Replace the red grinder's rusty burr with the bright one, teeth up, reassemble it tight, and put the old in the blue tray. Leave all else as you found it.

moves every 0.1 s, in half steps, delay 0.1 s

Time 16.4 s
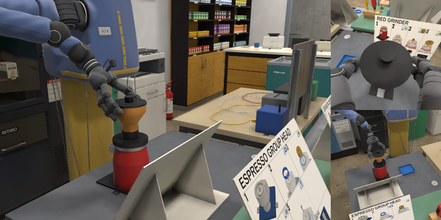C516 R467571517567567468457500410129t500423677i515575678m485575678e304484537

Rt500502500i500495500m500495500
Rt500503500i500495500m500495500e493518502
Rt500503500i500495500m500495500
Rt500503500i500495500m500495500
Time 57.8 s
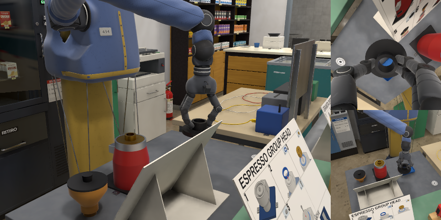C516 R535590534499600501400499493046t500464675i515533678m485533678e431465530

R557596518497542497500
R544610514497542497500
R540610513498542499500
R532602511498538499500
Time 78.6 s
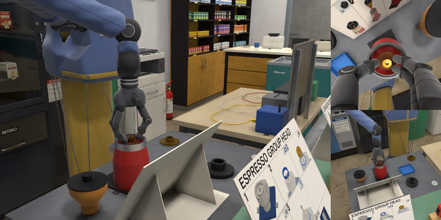C516 R470596516500600500404500472033t500472676i515527678m485527678e373462520

R499498502499596502500
R499498502500596500500
R499496502500598500500e493522496
R498496501500598500500
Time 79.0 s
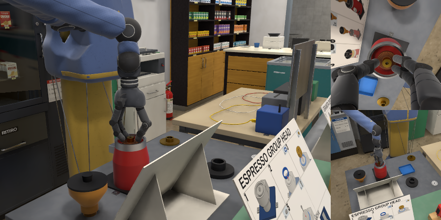C516 R470596516500600500415500552033t500472676i515527678m485527678e370467519

R499496502499596502500
R499498502499596502500e495520497
R499498502498598499500
R499496502498596499500e498506499
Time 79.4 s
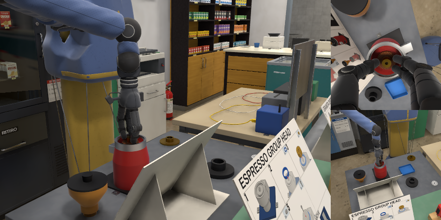C516 R469596516500600500472500596033t500472676i515527678m485527678e369471518

R497496503500590500500
R499496504500586500500e502510499
R499498504500590500500
R499498504500594500500e494516498
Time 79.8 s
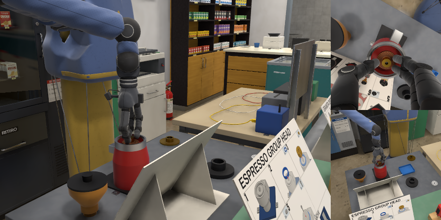C516 R469596516500600500539500592033t500472676i515527678m485527678e368472518

R497498503500596500500
R497496503500594500500
R499496504500594500500e501516498
R501498504499594502500
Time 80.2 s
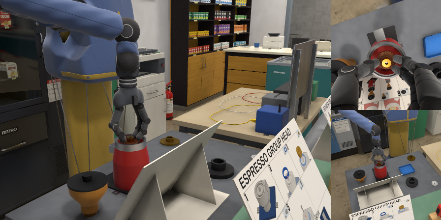C516 R469596516500600500590500543033t500472676i515527678m485527678e367476518

R501496504500594500500
R500496506500592500500e492518498
R498496506500592500500
R501496504500594500500e496514499
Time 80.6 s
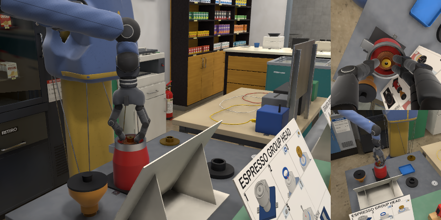C516 R469596516500600500599500483033t500472676i515527678m485527678e366478517

R501498504500594500500
R501496504500594500500e502516499
R501498502500578500500
R501498502500542500500
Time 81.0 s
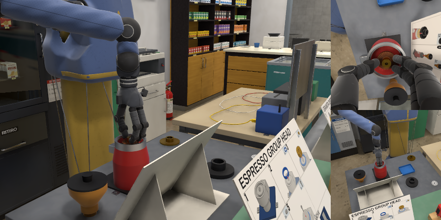C516 R469596517500600500560500420033t500472676i515527678m485527678e366481517

hold
hold
Rt500502500i500498500m500499500e504494501
Rt500504500i500496500m500496500e506486502
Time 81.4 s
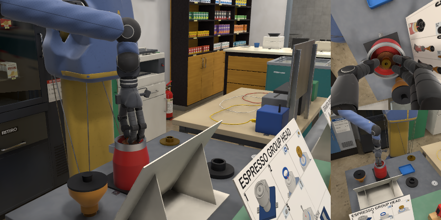C516 R469596517500600500555500417032t500472676i515527678m485527678e366481517

Rt500504500i500496500e506484502
Rt500504500i500496500m500496500e506484502
Rt500504500i500496500m500496500
Rt500504500i500496500m500496500
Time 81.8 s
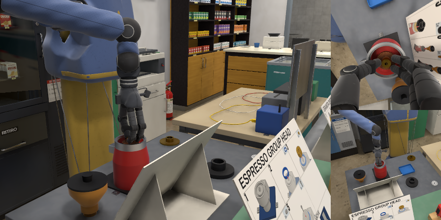C516 R469596517500600500555500417024t500477676i515523678m485523678e367478517

Rt500504500i500496500m500496500
Rt500499500i500496500m500496500
Ri500496500m500496500
Ri500496501m500496501
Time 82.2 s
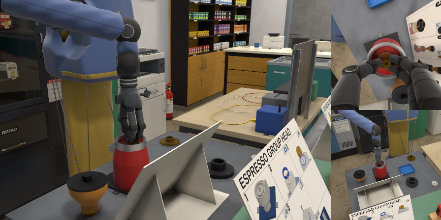C516 R469596517500600500555500417018t500477677i515517678m485518678e367477517

Ri500496500m500500501
R499496504500494500500i500495500m500501500
R499496504500460500500t500507498i500495498m500494498
R499498504500426500500t500520492i500485493m500483493e502492501
R498498501500410500500t500530485i500476488m500475489
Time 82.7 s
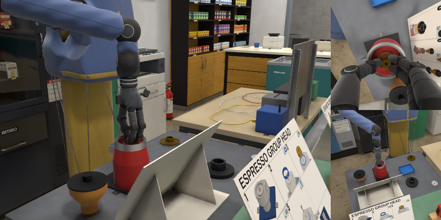C516 R469596517500600500571500430014t500479676i515515678m485516678e367476517

R498496501500406500500t500535480i500471485m500471485e506488502
R500494500500406500500t500538478i500469484m500468484
R500494500500406500500t500538477i500469483m500467483e506486502
R500494500500406500500
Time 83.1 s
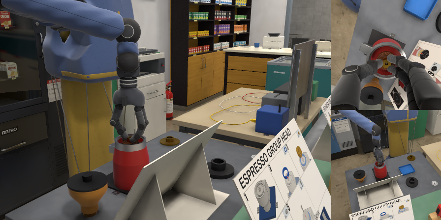C516 R469596516500600500599500484010t500481675i515512677m485515677e368474518

R500494500500408500500i500470484m500468483e506486502
R500494500500412500500
R502494501500414500500
R502494501500410500500
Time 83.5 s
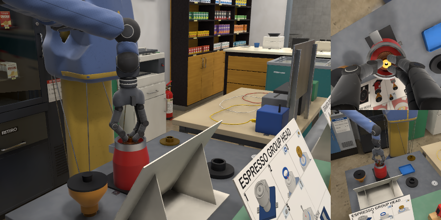C516 R469596516500600500586500551009t500481675i515512677m485515677e368471518

R502494501498406499500
R504494501498404499500
R504494501500402500500
R504494501500402500500e510482503
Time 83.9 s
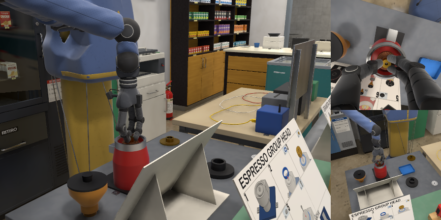C516 R469596516500600500524500597009t500481675i515512677m485515677e369469518

R504494501498402499500
R503494503498402499500
R503494503500402500500e512482503
R503494503500404500500
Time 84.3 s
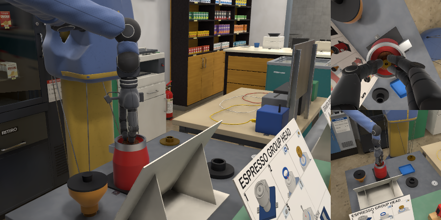C516 R469596516500600500452500588009t500481675i515512677m485515677e372464519

R505494505501404498500e509478505
R503494505499402498500
R503494505499402498500
R503494505500402500500e509480505
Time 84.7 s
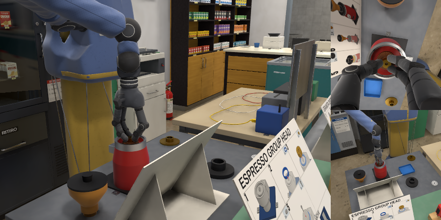C516 R469596516500600500405500532009t500481675i515512677m485515677e374459520

R502494507500402500500
R502494507500402500500
R500494506501404498500e511482505
R500494506501404498500
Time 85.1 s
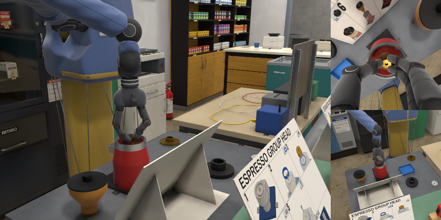C516 R470596516499600500408499460009t500482675i515512677m485515677e377454522

R498494506501402498500
R498494506501402498500e511480507
R498494506500428500500
R499494504500468500500i500470484m500467482
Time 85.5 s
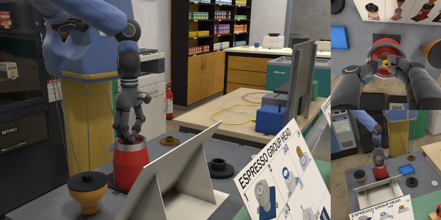C516 R470596516500600499457499410009t500481675i515512677m485515677e379449523

hold
hold
Rt500533482i500474487m500471485
Rt500528486i500479490m500475488
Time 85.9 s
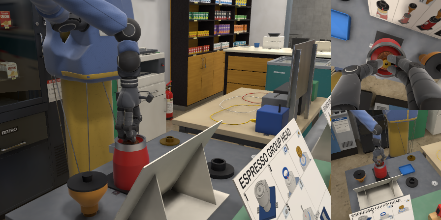C516 R469596516500600499464499407009t500481675i515512677m485515677e379449523

Rt500514494i500489496m500488495
R501494504t500500499i500499500m500499500e491518494
Rt500499500i500501500m500501500e488528491
Rt500498500i500502500m500501500
Rt500497500i500503499m500502499e489524493
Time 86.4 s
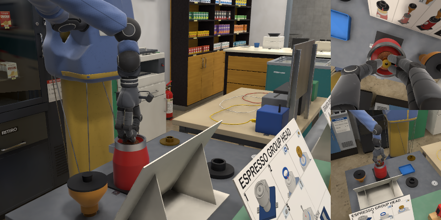C516 R470596517500600500463500407014t500479675i515514678m485517678e378451523

Rt500492500i500512499m500509499e486528492
R499498504500524500500t500492501i500513500m500510500e482540489
R499498502500560500500t500496501i500512500m500508500
R500498500500584500500i500504501m500503501
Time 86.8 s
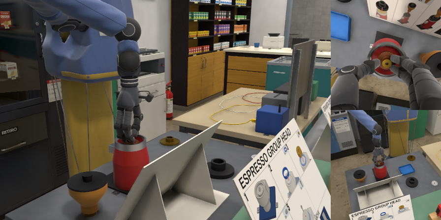C516 R469596517500600500451500413032t500471676i515526677m485526678e374458521

R502496501500592500500
R502496501500596500500i500498500m500499500
R502498501499598502500e495522495
R501498502499598502500i500499500
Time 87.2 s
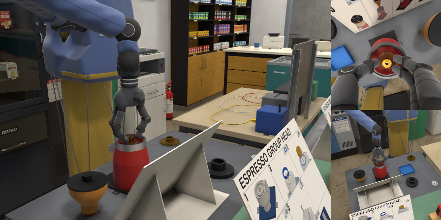C516 R470596516500600500406500465033t500472676i515528678m485528678e372464519

R499498502499596502500
R499496502498596499500e493522496
R499496502498598499500
R499496502500598500500e495520497
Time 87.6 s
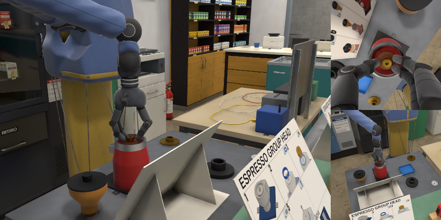C516 R470596516500600500407500537033t500472676i515527678m485527678e370468519

R498498501500596500500
R499498502500594500500
R498498501499592502500e502508499
R499496502499588502500e506498500
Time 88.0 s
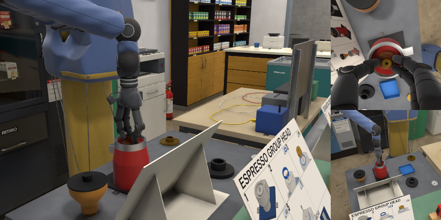C516 R469596516500600500455500590033t500472676i515527678m485527678e369471518

R501496504500590500500
R499496504500594500500e492518498
R495498503500596500500
R497496503500596500500e494518498
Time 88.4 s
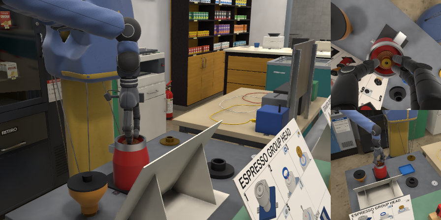C516 R469596516500600500514500599033t500472676i515527678m485527678e368472518

R499496504499596502500
R501496504499596502500
R499498504500594500500e492518498
R499498504498594499500
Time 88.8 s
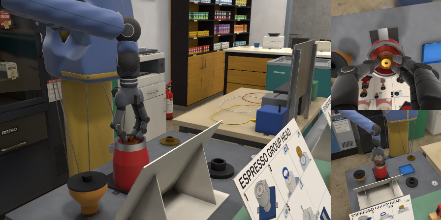C516 R469596516500600500577500564033t500472676i515527678m485527678e367476518

R501496504498594499500
R500498506500594500500e496514499
R499498504500592500500
R501496504500592500500
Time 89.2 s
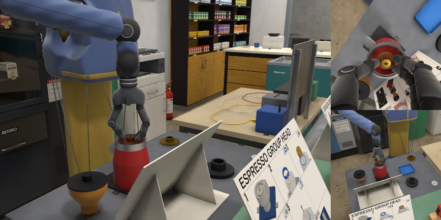C516 R469596516500600500599500489033t500472676i515527678m485527678e366479517

R501496504500594500500e501516498
R501496504500594500500
R501498504500588500500
R499498504500558500500e500510500
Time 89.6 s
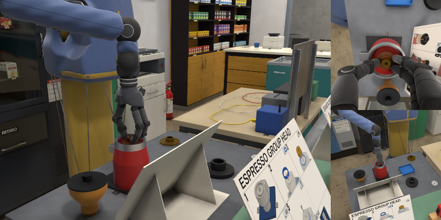C516 R469596517500600500569500427033t500472676i515527678m485527678e365482517

hold
hold
hold
Rt500504500i500495500m500495500e502496501
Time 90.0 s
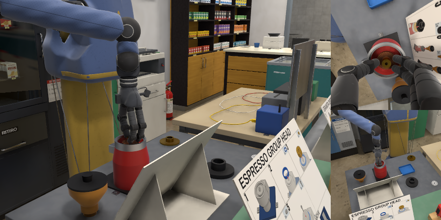C516 R469596517500600500555500417033t500472676i515527678m485527678e365482517

hold
Rt500504500i500495500m500495500e506484502
Rt500504500i500495500m500495500
Rt500504500i500495500m500495500
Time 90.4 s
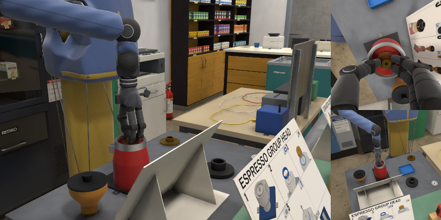C516 R469596517500600500555500417025t500475676i515523678m485523678e366479517

Rt500504500i500495500m500495500
Rt500504500i500495500m500495500
Rt500499500i500495500m500499500
Rt500501500i500499500m500499500
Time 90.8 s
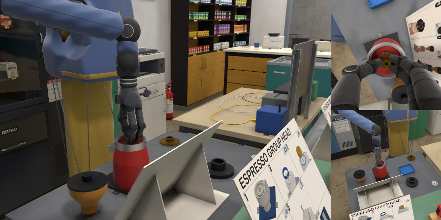C516 R469596517500600500556500417016t500478677i515516679m485518679e366479517

Rt500517493i500488495m500487495
Rt500532484i500477489m500475489
R499496502500494500500i500477489m500476489e502494501
R499496502500462500500t500530485i500477489m500476489e504490501
R499496502500426500500t500531483i500476488m500475488
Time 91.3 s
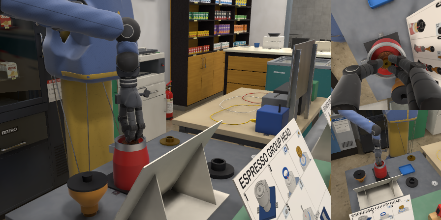C516 R469596517500600500557500418011t500482676i515515677m485516678e366478517

R500494500500408500500t500535480i500473486m500472486
R500494500500406500500t500538477i500470484m500469484e504488501
R502494501500406500500t500540475i500468483m500468483
R502494501500406500500e506482502
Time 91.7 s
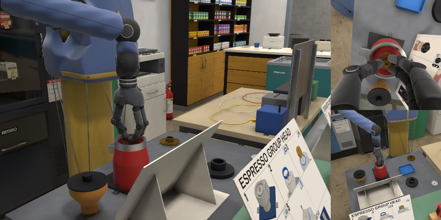C516 R469596516500600500597500475010t500482675i515514677m485515677e367475518

R502494501500406500500i500469484
R502494501500408500500
R502494501500408500500e506488502
R504494501500406500500
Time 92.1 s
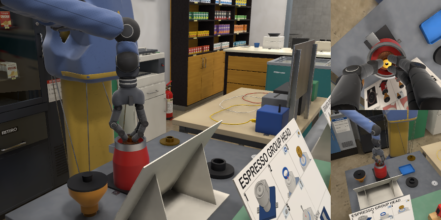C516 R468596516500600500590500544009t500482675i515513677m485515677e368471518

R504494501498408499500
R504494501498412499500
R504494501500412500500
R503494503500408500500
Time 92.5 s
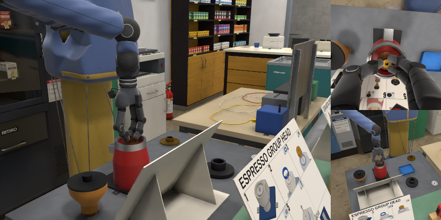C516 R469596516500600500542500591009t500482675i515514677m485515677e369470518

R505494503500404500500
R505494503500402500500e508482502
R505494505500402500500
R503494505498404499500e510482503
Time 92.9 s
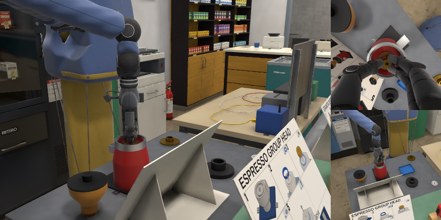C516 R469596515500600501480499598009t500482675i515514677m485515677e370467519

R503494505501404498500
R503494505501402498500e507482504
R502494507500402500500
R502494507498402499500
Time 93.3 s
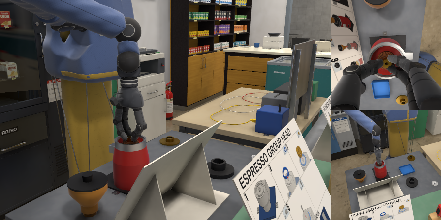C516 R470596516500600501419500559009t500483675i515514677m485515677e372463520

R500494506501402498500e507482504
R500494506501402498500
R500494506501402498500
R498494506500404500500e509482505
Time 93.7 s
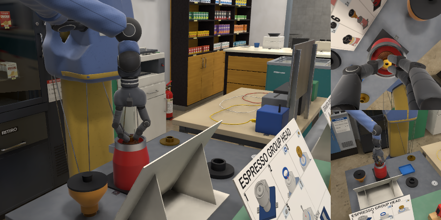C516 R470596516500600500402500479009t500483675i515514677m485515677e375457521

R498494506500404500500
R498494506501402498500e511478507
R499494504501402498500
R497494503500426500500
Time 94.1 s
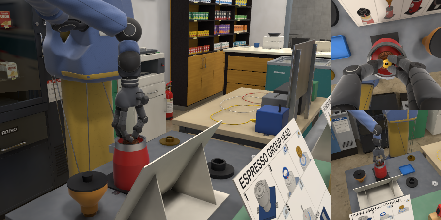C516 R470596517500600500434500425009t500483675i515514677m485515677e377453522

R499494502500464500500
R499494502
Rt500537478i500471485m500469484
Rt500534481i500474487m500472486
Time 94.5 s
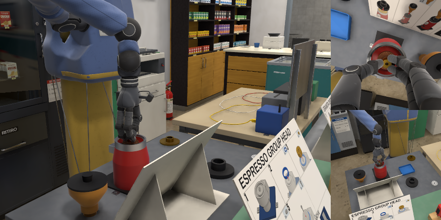C516 R470596517500600500464500407009t500482675i515513677m485515677e378451523

Rt500518492i500486494m500485494
Rt500501500i500499500m500499500e493512496
Rt500499500i500501500m500501500e489522493
Rt500498500i500502500m500502500e488524492
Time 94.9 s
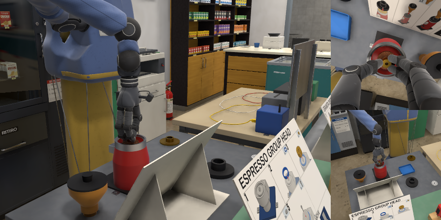C516 R470596517500600500463500407013t500480676i515515678m485517678e378451523

Rt500498499i500503499m500503499e489524493
Rt500493500i500510500m500508500e489524493
R501498504500520500500t500491500i500512500m500510500e484538490
R501498502500554500500t500494501m500507501
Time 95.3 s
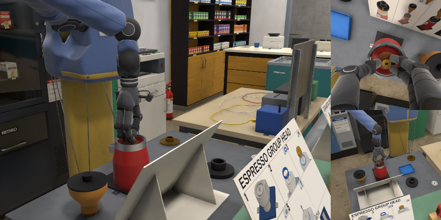C516 R470595517500600500458500409028t500473676i515524677m485524678e374458521

R499498502500578500500t500499500i500503500m500503500
R502496501500590500500t500501501
R501498502499594502500
R501498502499596502500e495522495
